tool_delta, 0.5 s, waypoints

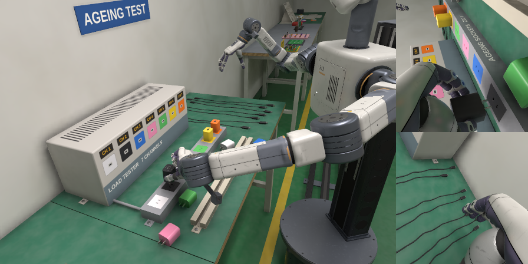R 153 397 1381, 0 100 0, -99 0 -16, 96, tips 15 -12 123, 21 106 124, 4 106 125, -13 107 122, -28 104 102. L -118 518 676, -73 59 34, -42 0 -91, 34, tips 15 -23 124, 23 -72 125, 6 -72 125, -10 -43 56, -22 -42 51. Base. Camera 608, -3 49 87, 100 7 0

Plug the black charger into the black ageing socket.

R500499500 L505502503503501500486t503470490i498515496m499516494r500500500l500500500 B500500500
